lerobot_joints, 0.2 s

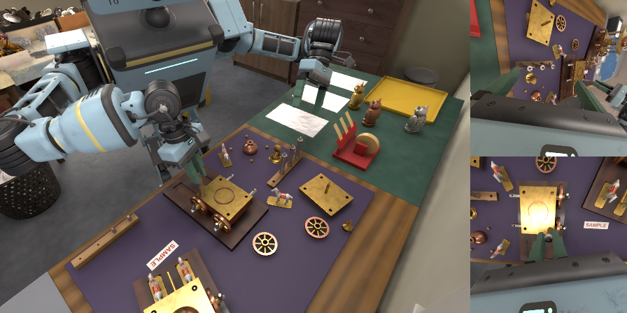R joints 121 32 -80 108 83 -89 43, 518 -90 928, 22 14 -97, 54 -84 0, 16. L joints 77 63 -21 121 -89 85 -123, 494 279 978, 38 -49 -79, 7 -83 55, 110. Torso joints 340. Base. Camera 929 -213 1399, -62 35 -70, 52 86 -3
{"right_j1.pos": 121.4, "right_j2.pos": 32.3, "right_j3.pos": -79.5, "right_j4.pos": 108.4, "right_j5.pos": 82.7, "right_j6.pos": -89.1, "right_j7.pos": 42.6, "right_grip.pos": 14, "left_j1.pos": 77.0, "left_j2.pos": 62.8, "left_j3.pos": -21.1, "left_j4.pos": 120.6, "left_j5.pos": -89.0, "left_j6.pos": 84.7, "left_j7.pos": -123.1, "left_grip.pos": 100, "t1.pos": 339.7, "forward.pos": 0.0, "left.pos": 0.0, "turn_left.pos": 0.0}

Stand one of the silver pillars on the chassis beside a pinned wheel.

{"right_j1.pos": 121.4, "right_j2.pos": 32.3, "right_j3.pos": -79.5, "right_j4.pos": 108.5, "right_j5.pos": 82.7, "right_j6.pos": -89.1, "right_j7.pos": 42.6, "right_grip.pos": 0, "left_j1.pos": 85.6, "left_j2.pos": 59.8, "left_j3.pos": -30.9, "left_j4.pos": 119.0, "left_j5.pos": -88.7, "left_j6.pos": 85.1, "left_j7.pos": -120.4, "left_grip.pos": 100, "t1.pos": 339.6, "forward.pos": 0.0, "left.pos": -0.2, "turn_left.pos": 0.0}
